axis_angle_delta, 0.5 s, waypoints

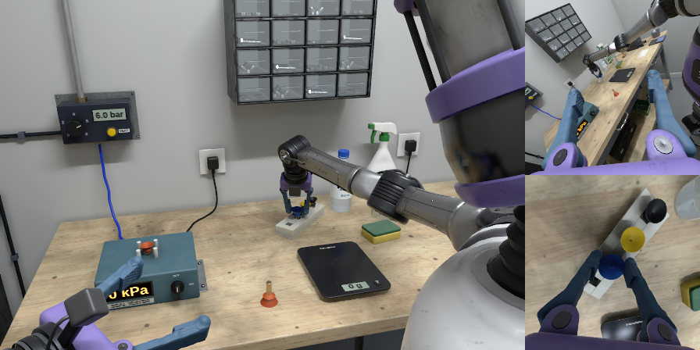R 603 -653 62, 10 -29 -95, -93 -38 2, 34. L 385 87 306, -8 -99 -7, -96 10 -28, 100. Camera 74 360 608, 50 -78 -36, -84 -54 -2

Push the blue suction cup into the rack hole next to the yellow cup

right position: 0.0 -0.1 -0.3; gripper: 5.3
